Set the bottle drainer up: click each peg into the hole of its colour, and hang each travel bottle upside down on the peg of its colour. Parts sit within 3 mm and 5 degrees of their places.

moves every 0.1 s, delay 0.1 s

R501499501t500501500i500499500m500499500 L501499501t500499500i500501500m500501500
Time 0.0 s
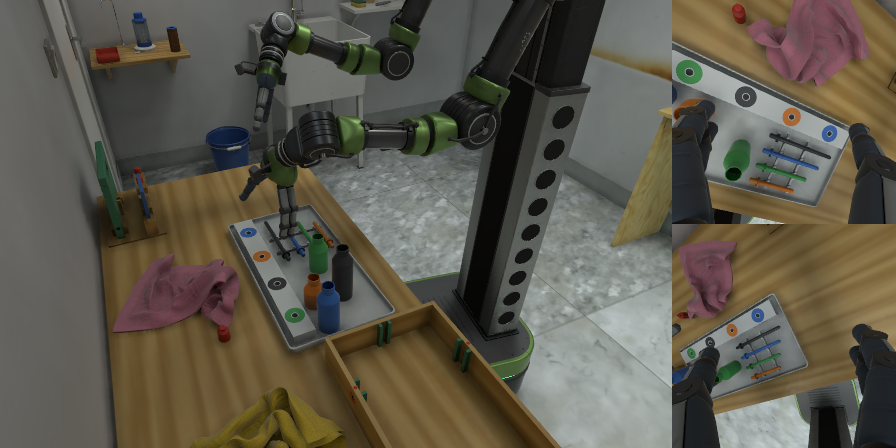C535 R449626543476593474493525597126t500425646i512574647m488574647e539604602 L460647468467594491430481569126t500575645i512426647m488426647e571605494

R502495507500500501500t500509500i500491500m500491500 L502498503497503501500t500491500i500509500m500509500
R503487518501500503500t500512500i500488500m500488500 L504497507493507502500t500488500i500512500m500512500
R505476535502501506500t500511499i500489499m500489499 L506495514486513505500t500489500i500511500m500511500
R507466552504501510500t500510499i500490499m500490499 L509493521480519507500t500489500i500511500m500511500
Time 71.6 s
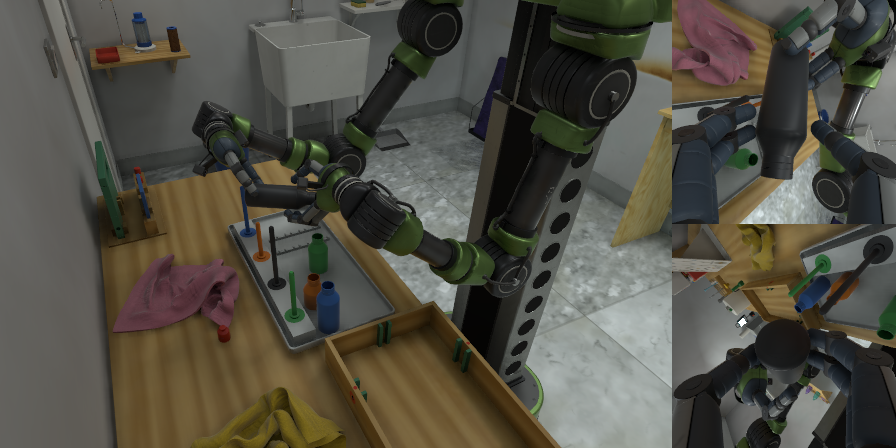C535 R459628458557554438510571570040t500471645i512529647m488528647e503646530 L479628454432550554504429571055t500537645i512464647m488465646e582660439

hold
L504497498
L509494494
L516488488
L523483482
R502496500501500503500 L526483479506495501500
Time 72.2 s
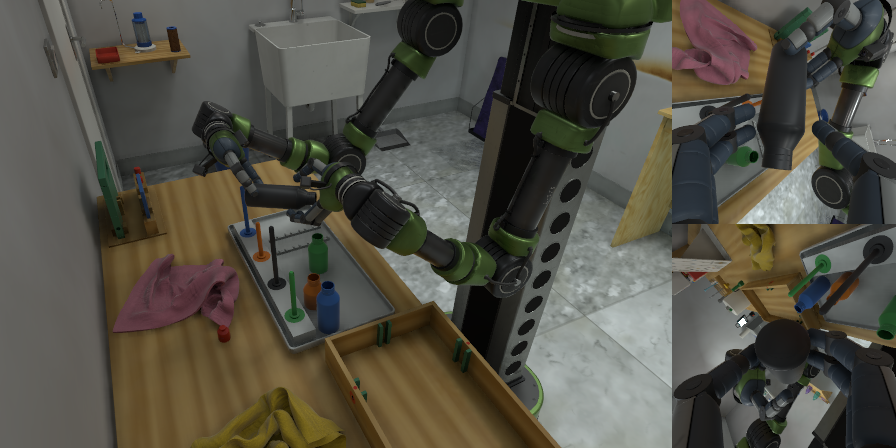C535 R459628458557554438510571570040t500471645i512529647m488528647e503646530 L481626452432550554504429571056t500537645i512464647m488464646e583660439

R504490499501500509500 L525487481514488501500
R507482499502500517500 L520494484523481500500
R509477499502499526500 L516499488528478499500
R510476499503499532500 L513505490530478497500
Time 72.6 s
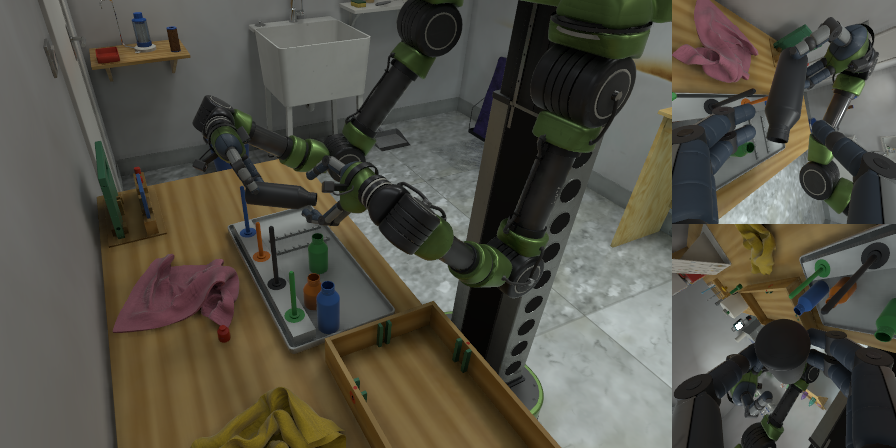C535 R459626457552559438504570571040t500471645i512529647m488528647e503646529 L489622446426543552497421561056t500537645i512464647m488464646e591662441

R510478498503499535500 L510509491531478496500
R510481498503499536500 L508512492531479495500
R509483498503499536500 L508514493531479494500
R509485499504499535500 L508515493531480494500
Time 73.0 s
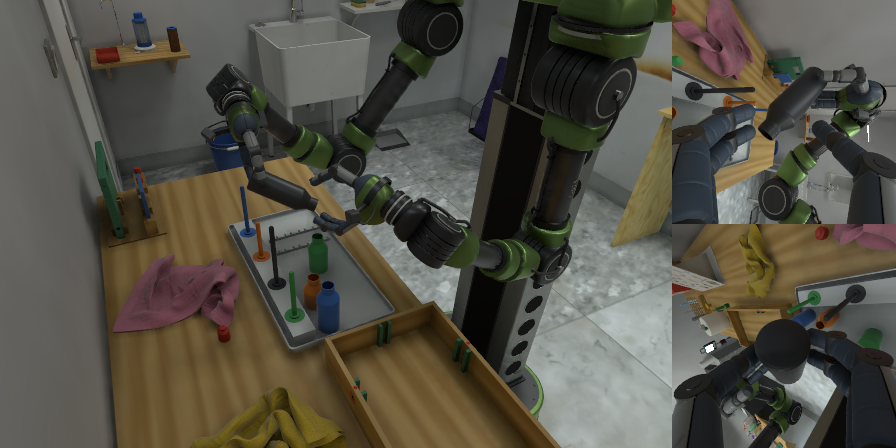C535 R462619457525577441476564573040t500471645i512529647m488528647e503645526 L492624442415528545482405526056t500537645i512464647m488464646e610662452

R509486499504499535500 L508516493531480493500
R509488499503499535500 L507518493530480492500
R509490499503499536500 L507519493529480491500
R508492499503499536500 L507520493528480490500
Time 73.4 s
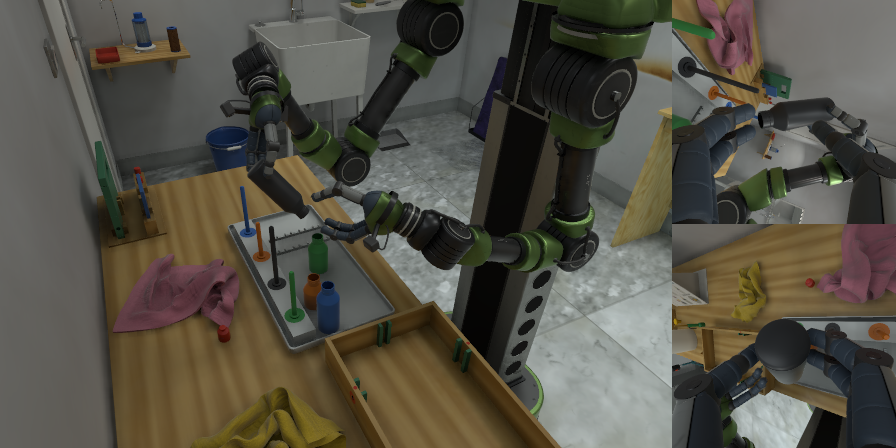C535 R464615456492583444452546575040t500471645i512529647m488528647e506646523 L494629439408521533473405486056t500537645i512464647m488464646e625659458

R508493499504499536500 L508521493527480490500
R507495500504499535500 L508523493527480489500
R507498500503499533500 L508524494526480488500
R505502501503499527500 L508525494525480487500
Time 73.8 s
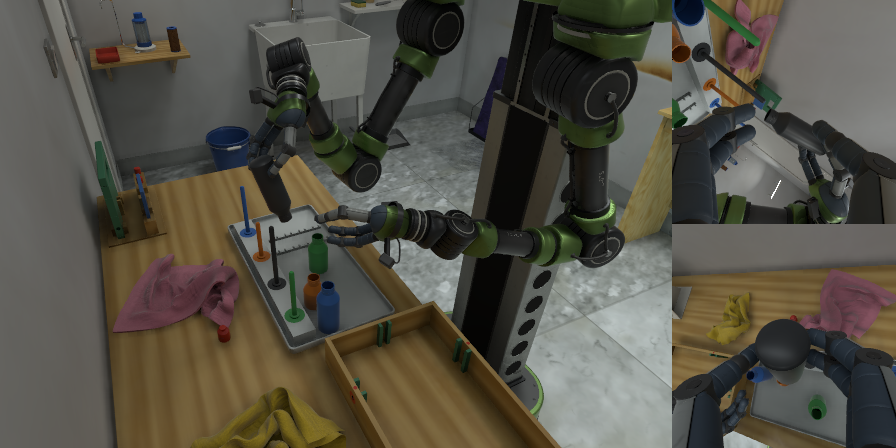C535 R465612456459574447437519575040t500471645i512529647m488528647e513649521 L496636437405524519470419450056t500537645i512464647m488464646e636656456

R503506501502499518500 L508525494524480486500
R502507501501500510500 L508525494523480485500
L508525495523479485500
L509525495523479485500
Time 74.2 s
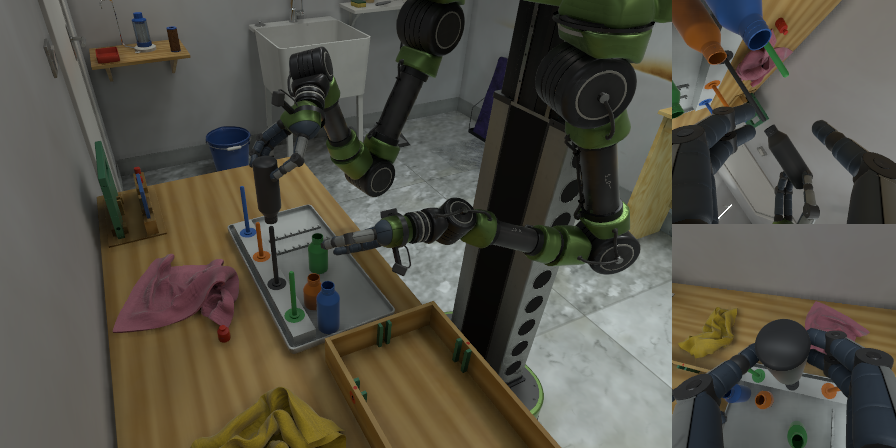C535 R466614456442563448434500575040t500471645i512529647m488528647e521653523 L499645434406535506474442423056t500537645i512464647m488464646e640655449

L509524495522478485500
L509523494522477485500
L509521495522477485500
L508519496522477485500
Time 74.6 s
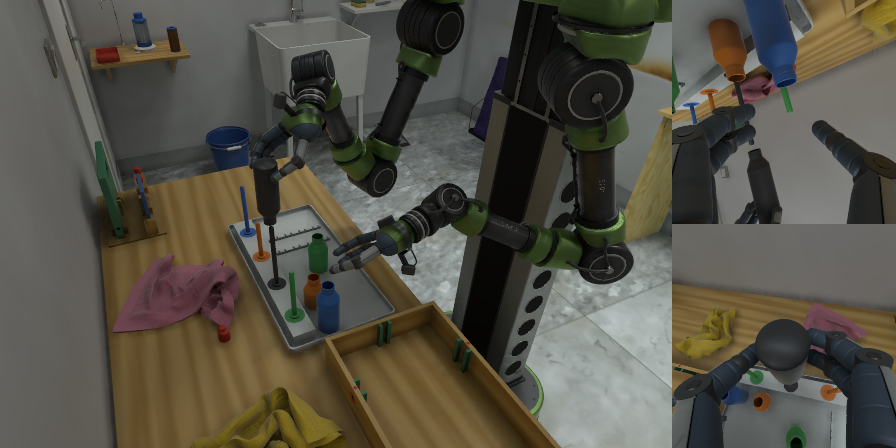C535 R466614456441562449434500575040t500471645i512529647m488528647e522654523 L501653432412548496486465407056t500537645i512464647m488464646e634657444

L506517497521477485500
L504513497518480487500
L502509498513484490500
L502505499508490493500
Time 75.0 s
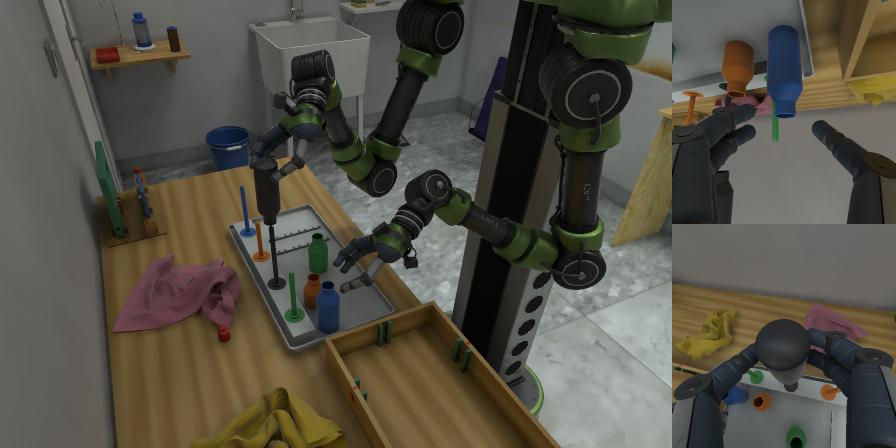C535 R466614456441562449434500575040t500471645i512529647m488528647e522654523 L504660430425565487511493401056t500537645i512464647m488464646e622661445

L501502500504495496500
hold
hold
hold
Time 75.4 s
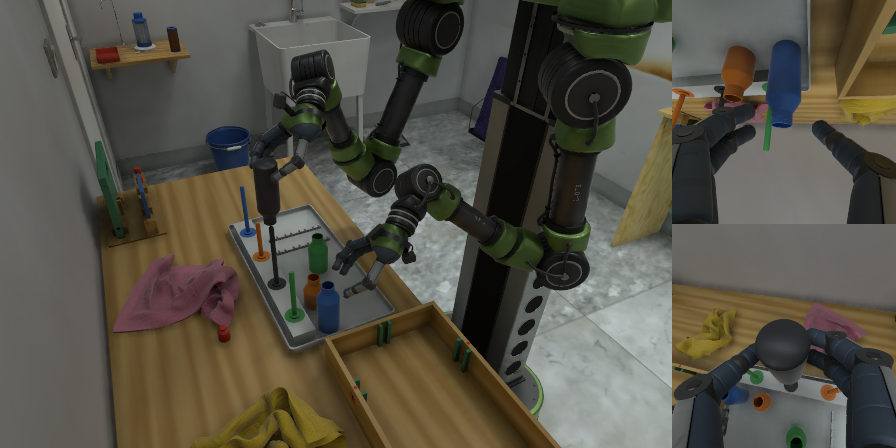C535 R466614456441562448434500575040t500471645i512529647m488528647e522654523 L504662430431571486519500402056t500537645i512464647m488464646e616662446

hold
hold
R500500501 L500499501
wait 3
R501501501
R501503500
R501507500500500499500
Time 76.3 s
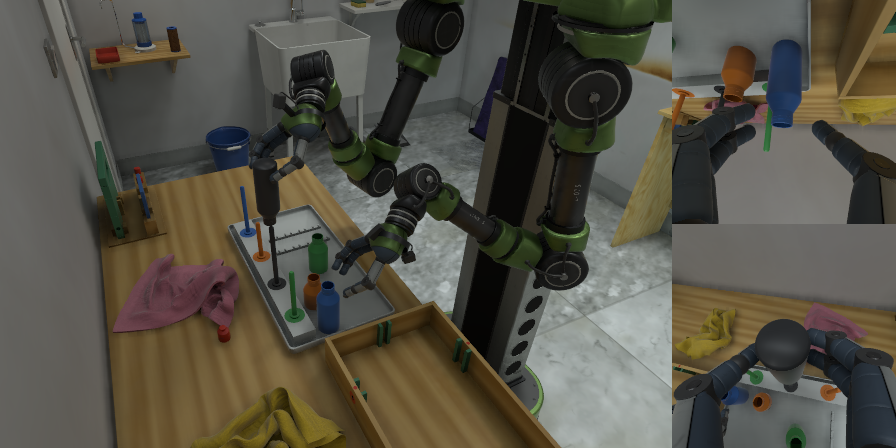C535 R466614456441562448434500575040t500471645i512529647m488528647e522654524 L504662430431571486519500402056t500537645i512464647m488464646e615662446

R501511500
R501519501
R501528501
R501539501
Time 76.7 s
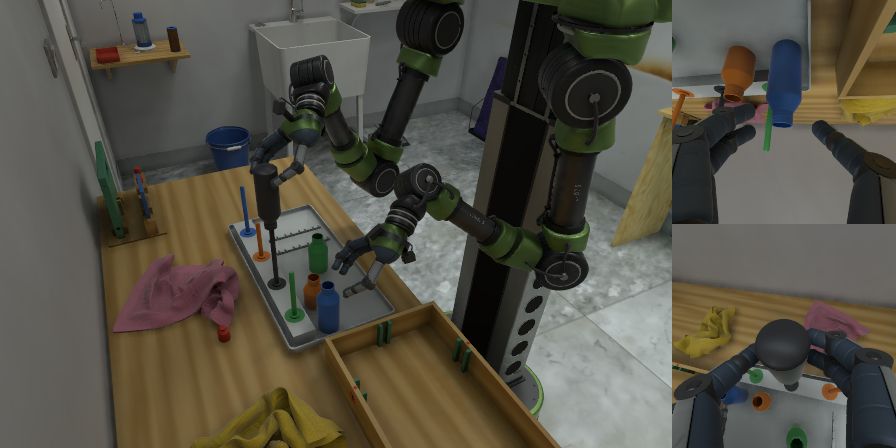C535 R466618456441563448434500575040t500471645i512529647m488528647e525655525 L504662430431571486519500402056t500537645i512464647m488464646e615662446

R501548501
R501553501
R501554501
R501551501
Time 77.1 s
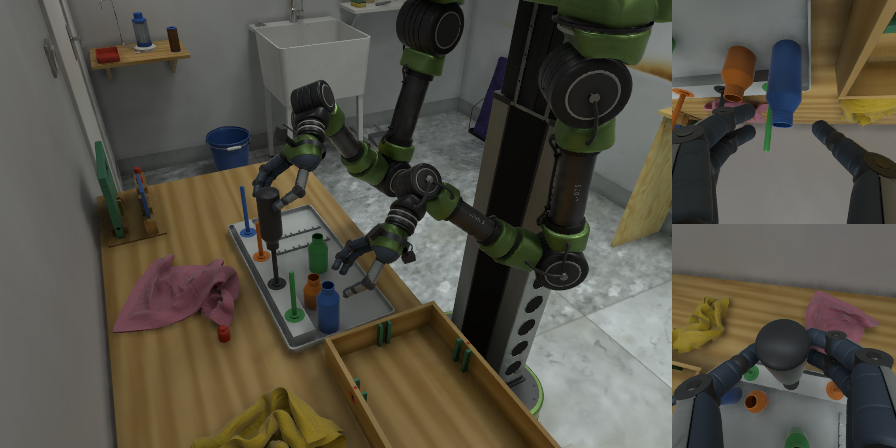C535 R466633456442563448434500575040t500471645i512529647m488528647e535660533 L504662430431571486519500402056t500537645i512464647m488464646e615662446

R501545500
R501532500
R501520500
R501509501
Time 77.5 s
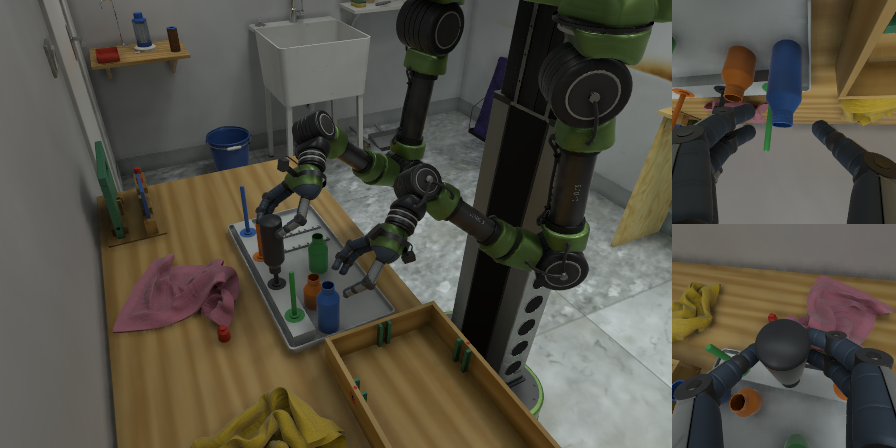C535 R465649456441563448434500575040t500471645i512529647m488528647e545662540 L504662430431571486519500402056t500537645i512464647m488464646e615662446

R501503501
hold
hold
Rt500505499i500495499m500496499
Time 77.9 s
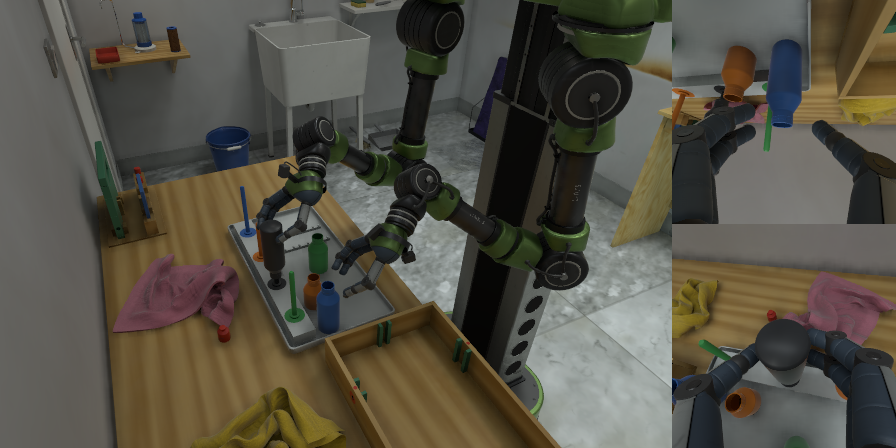C535 R466651456441563448434500575042t500470645i512529647m488529647e546662541 L504662430431571486519500402056t500537645i512464647m488464646e615662446

Rt500501500i500499500m500499500
Rt500499500i500502500m500502500
Rt500497500i500503500m500503500
R501500500t500496500i500504500m500504500
Rt500494500i500506500m500506500
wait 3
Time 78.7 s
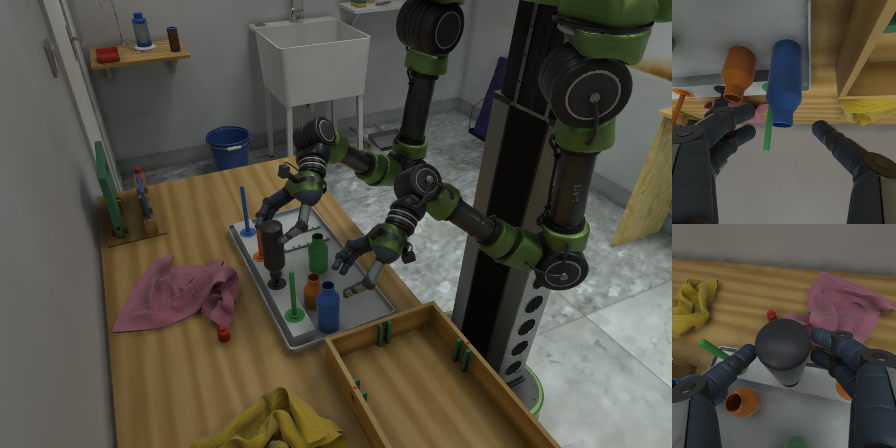C535 R466651456441563448434500575054t500464645i512535647m488535647e546662541 L504662430431571486519500402056t500537645i512464647m488464646e615662446

hold
R503496502 L499504501
R505490505 L494511500
R510482508 L488521500
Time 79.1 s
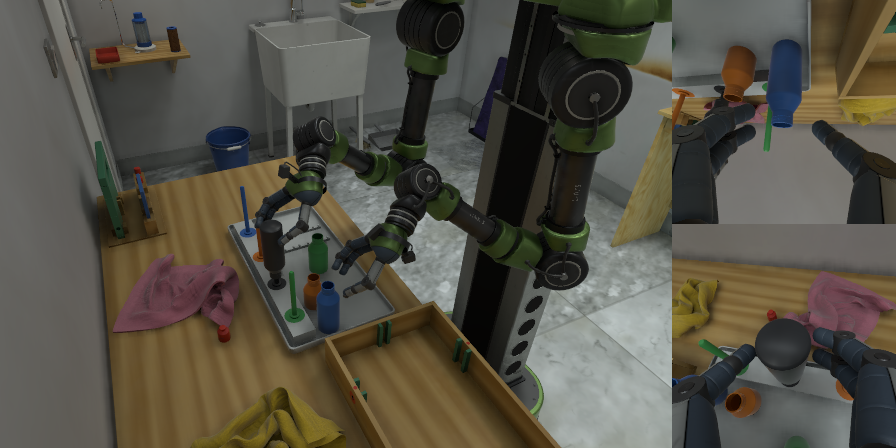C535 R466651456441563448434500575056t500463645i512536647m488536647e546662541 L504662430431571486519500402056t500537645i512464647m488464646e615662446

R514474512 L483530498
R513470516498501495500 L482532498
R505470520493503487500 L485527498
R495471525489506478500 L490517499
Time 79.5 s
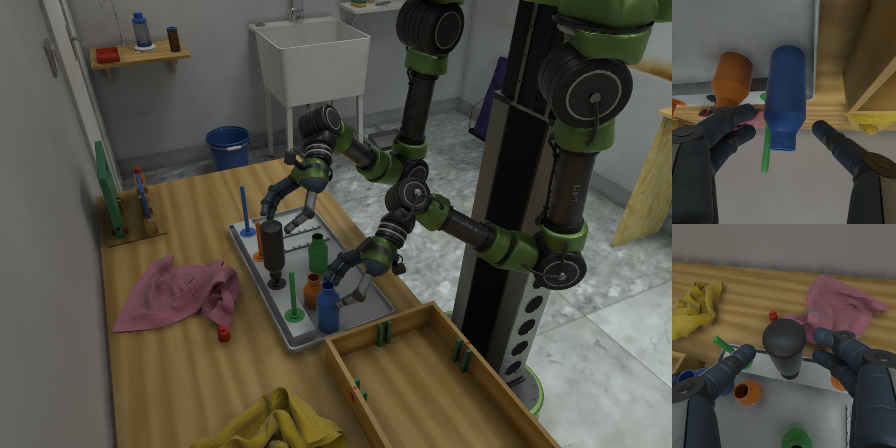C535 R469644459442563448434501575056t500463645i512536647m488536647e546662541 L499671430431571486519500402056t500537645i512464647m488464646e614662446

R487470530486507472500
R483468535485508470500 L499503500
R480467539484508469500
R479466541484508470500
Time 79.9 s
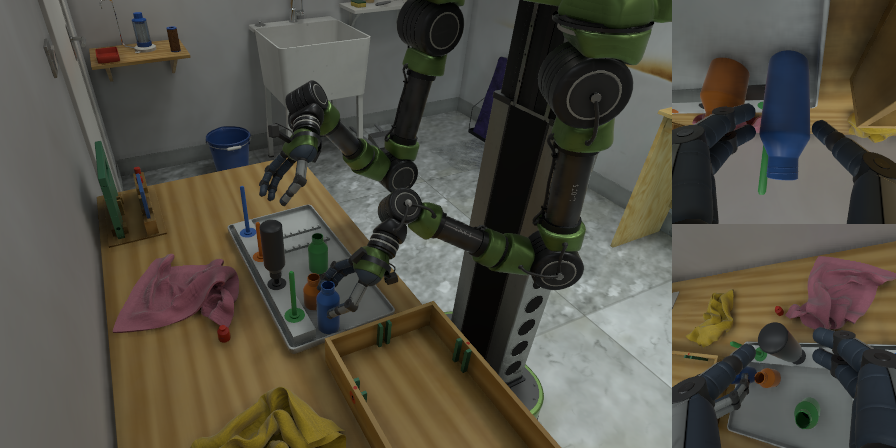C535 R467634468457570442445530578056t500463645i512536647m488536647e537661539 L496675429431571486519500402056t500537645i512464647m488464646e613662446

R479465543485508470500
R479465543485508470500
R480466543485508471500
R483471538487507475500
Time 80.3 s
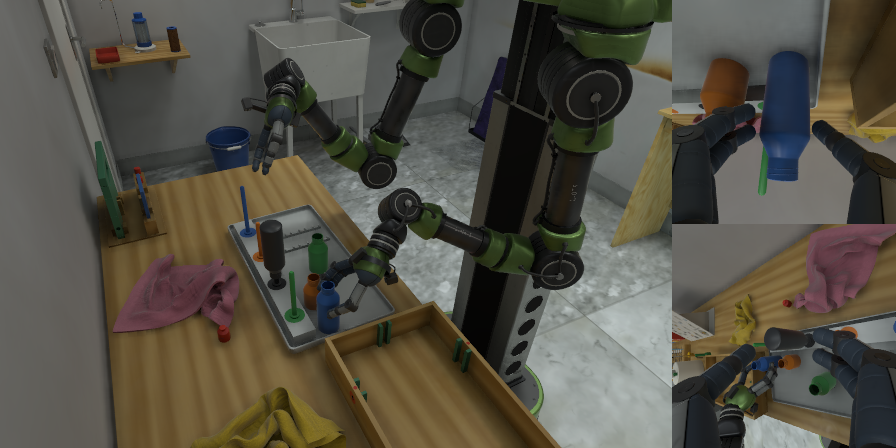C535 R460624481475571434465557574056t500463645i512536647m488536647e524658542 L496675429431571486519500402056t500537645i512464647m488464646e613662446

R488478530491505481500
R494486519494503488500
hold
hold
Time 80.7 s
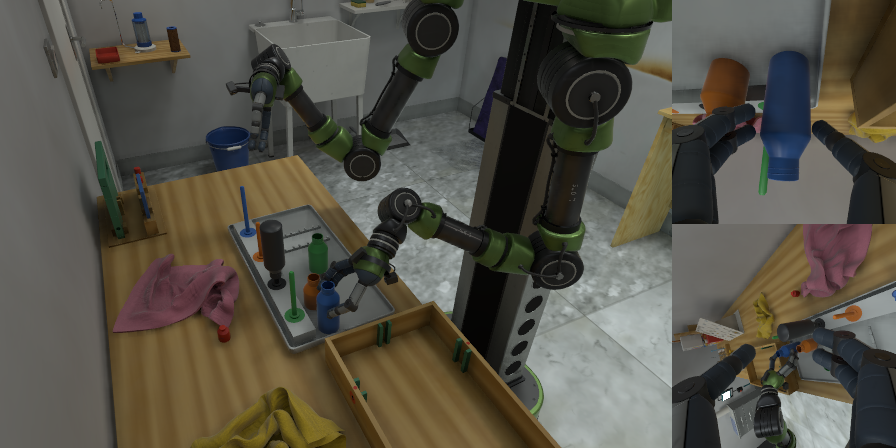C535 R455614493490566425490574566056t500463645i512536647m488536647e516655547 L496675429431571486519500402056t500537645i512464647m488464646e613662446

hold
hold
hold
Lt500496500i500504500m500504500
Lt500495500i500505500m500505500
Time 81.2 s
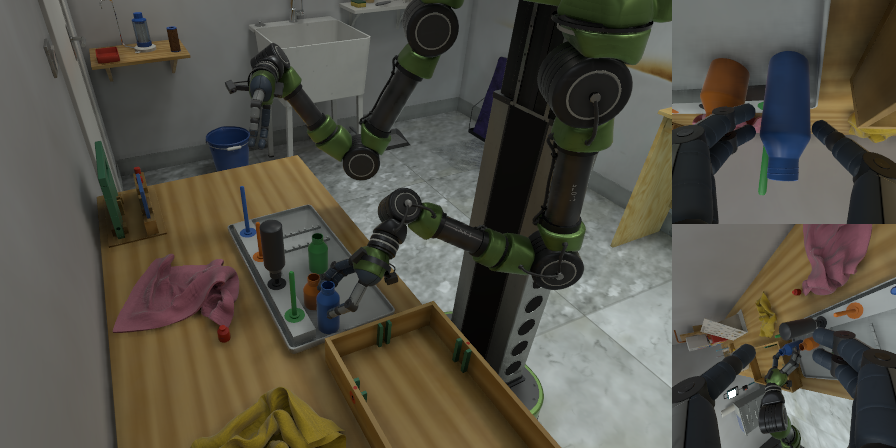C535 R454614494490565424492575565056t500463645i512536647m488536647e516655547 L496675429431571486519500402055t500537645i512464647m488464646e613662446

Li500505500
Lt500496500i500505500m500505500
Lt500496500i500505500m500505500
Lt500496500i500505500m500505500
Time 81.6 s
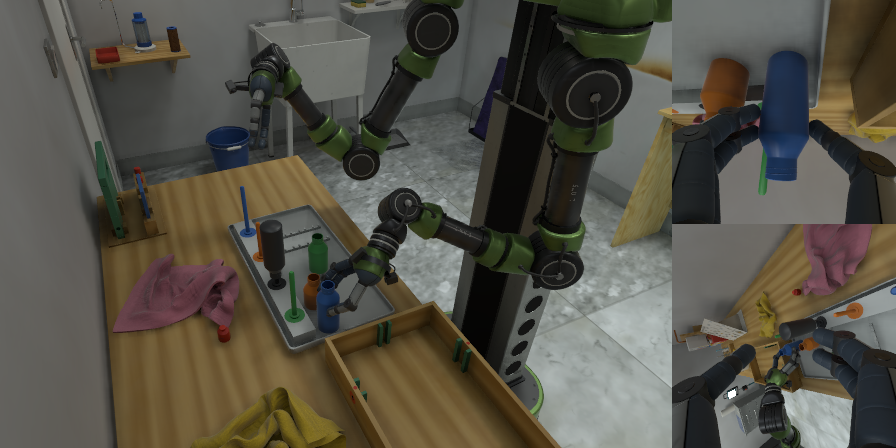C535 R454614494490565424492575566056t500463645i512536647m488536647e516655547 L496675429431571486519500402045t500531645i512470647m488470646e613662446

Lt500500501i500501500m500501500
Lt500496499i500503499m500502499
Lt500492498i500505499m500505499
Lt500489497i500507498m500507498
L501498500t500491498
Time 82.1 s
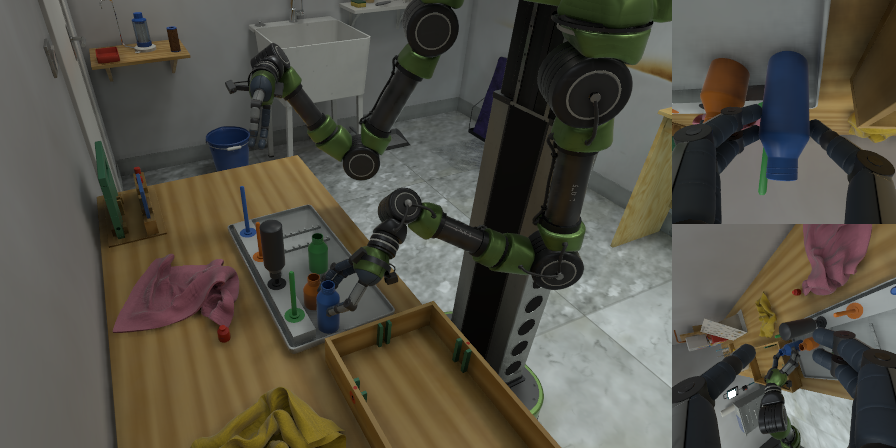C535 R454614494490565424492575566056t500463645i512536647m488536647e516655547 L496675429431571486519500402042t500530645i512471647m488471646e613662446

L501492500t500491498i500508498m500508498
L502484500501499500500
L505481501506497501500m500507499
L509482503513494501500
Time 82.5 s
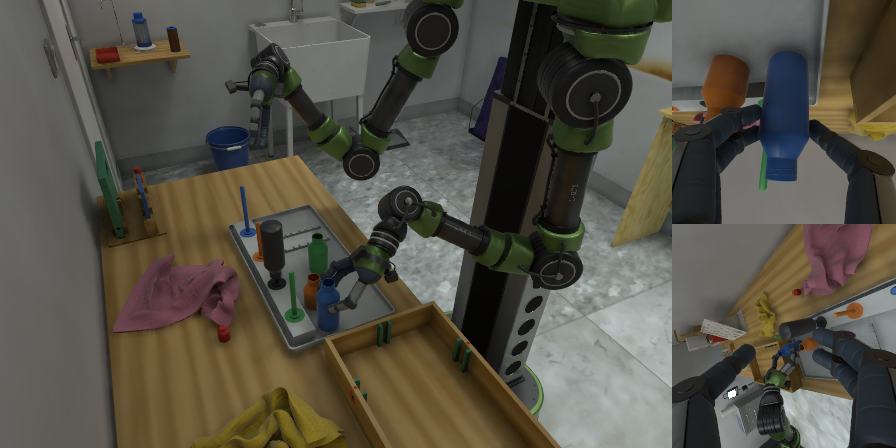C535 R454614494490565424492575566056t500463645i512536647m488536647e516655547 L496674429431571486519500402041t500530645i512471646m488472646e613662446

L515488505522490502500
L520494507530486502500
L523499510534484502500
L524502511536484502500
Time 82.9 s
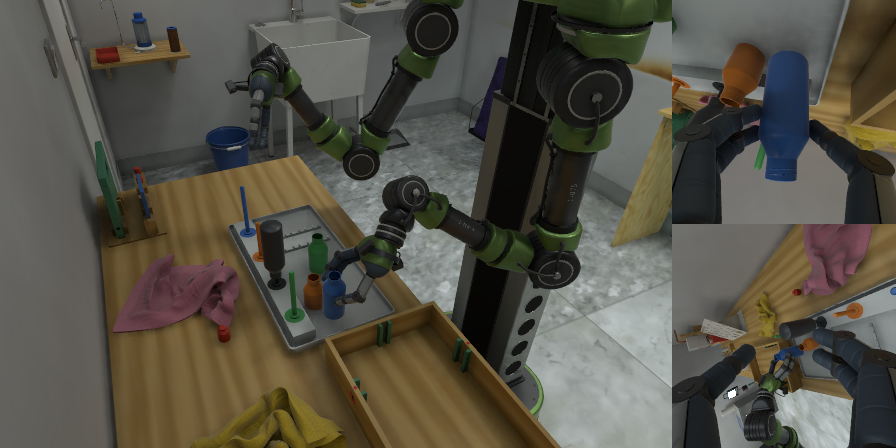C535 R454614494490565424492575566056t500463645i512536647m488536647e516655547 L500669431430571494529521407041t500529645i512471646m488472646e612662447

L522502512537484502500
L521502511537484502500
L518501512537484502500
L516501512536484502500
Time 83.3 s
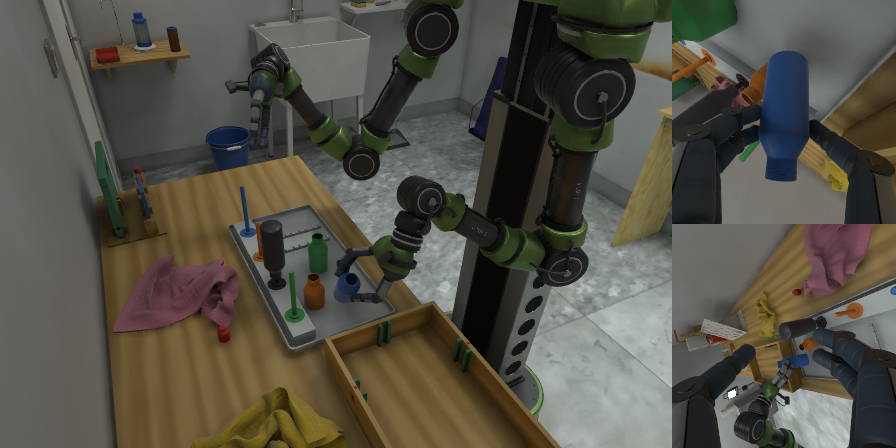C535 R454614494490565424492575566056t500463645i512536647m488536647e516655547 L507669435427568511544558431041t500529645i512471646m488472646e616662449

L513499513536484502500
L510498513536484502500
L507497514537484502500
L505495514537484502500
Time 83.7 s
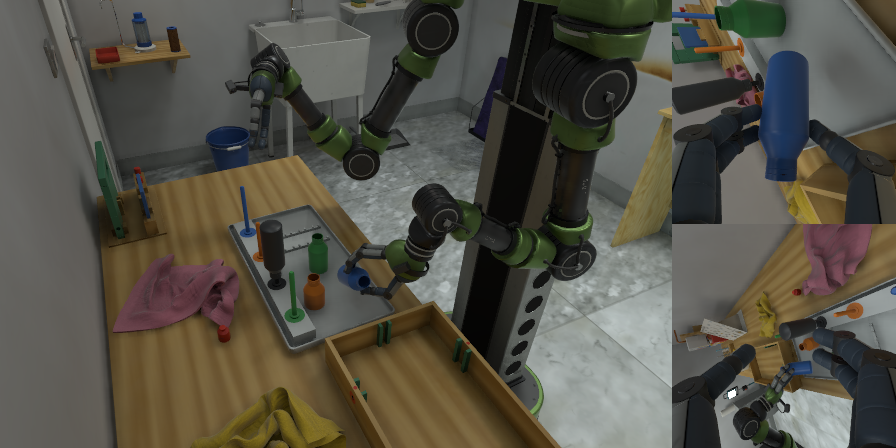C535 R454614494490565424492575566056t500463645i512536647m488536647e516655547 L512669440422559523551580470041t500529645i512471646m488472646e621661452

L501493514537484502500
L498491515537484502500
L493489516537484502500
L489487517537483503500
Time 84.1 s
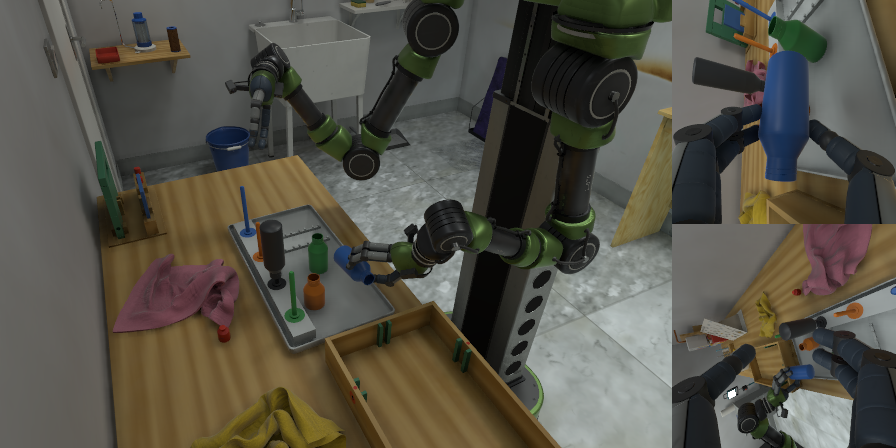C535 R454614494490565424492575566056t500463645i512536647m488536647e516655547 L512667445416545530551585516041t500529645i512471646m488472646e623660456

L484484517536483503500
L478480519536484503500
L470475521536484503500
L462470523534485503500
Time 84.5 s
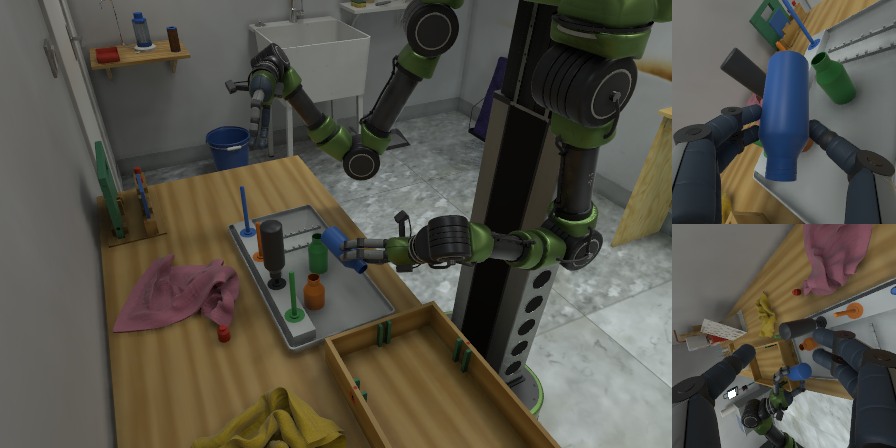C535 R454614494490565425492575566056t500463645i512536647m488536647e516655547 L506662451409529528540570559041t500529645i512471646m488472646e625659458

L453464525527488502500
L446459528518493502500
L441455530510497501500
L440454532504499501500
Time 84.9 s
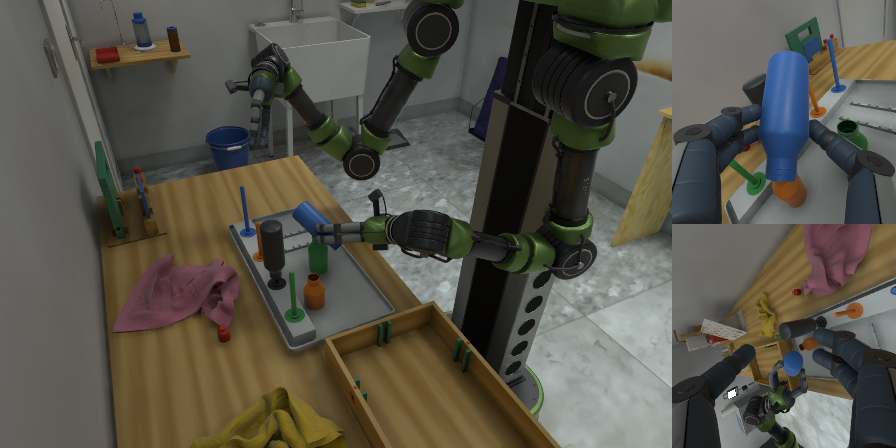C535 R455614494490565425492575566056t500463645i512536647m488536647e516655547 L491651458404519522528546584041t500529645i512471646m488472646e618661452

L442454534
L448458535
L462466531
L476477524
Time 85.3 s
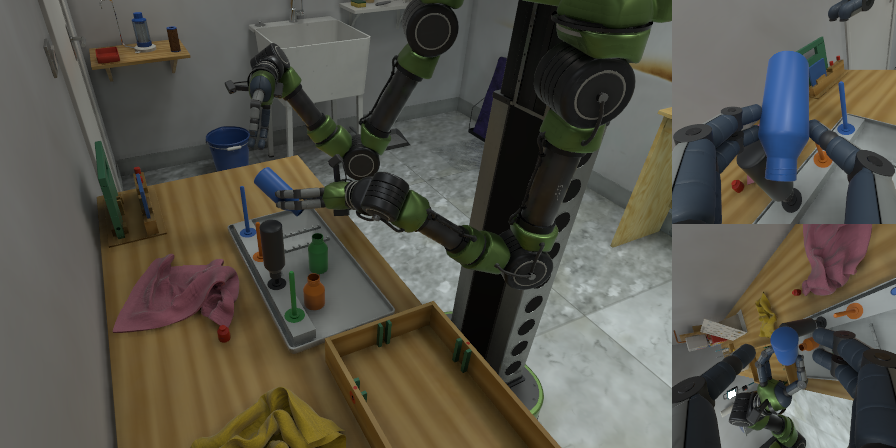C535 R454614494490565425492575566056t500463645i512536647m488536647e516655547 L471636469404518521527543586041t500529645i512471646m488472646e594662447

L489487513
hold
L500497501
L501499500
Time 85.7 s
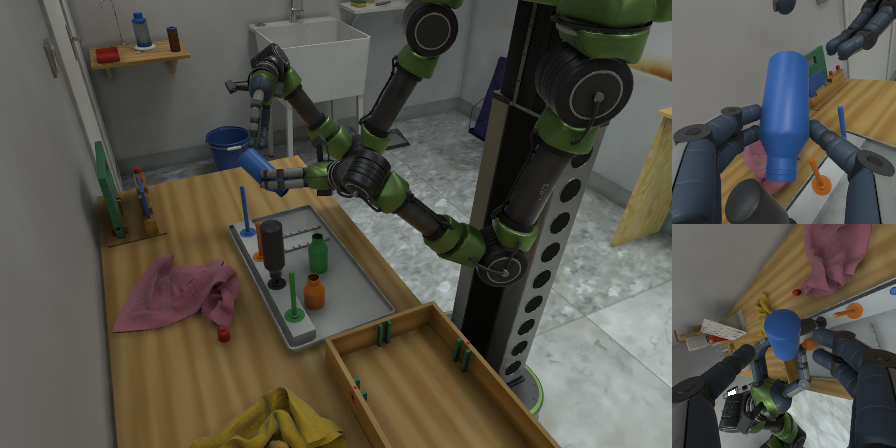C535 R454614494490565424492575566056t500463645i512536647m488536647e516655547 L465630475404518521527543586041t500529645i512471646m488472646e585661448

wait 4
L502499499
hold
hold
hold
R501504494
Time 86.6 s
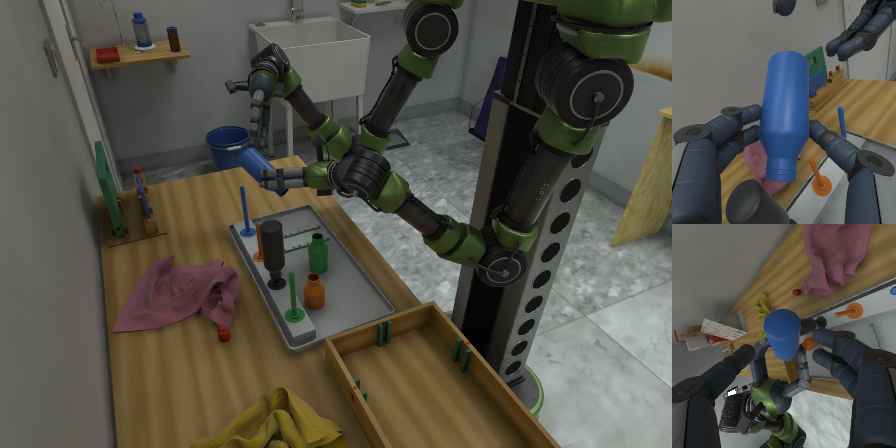C535 R454614494490565424492575566056t500463645i512536647m488536647e516655547 L465630475404518521527543586041t500529645i512471646m488472646e585661448

R501509486
R500516477
R500520472500500501500
R499520475
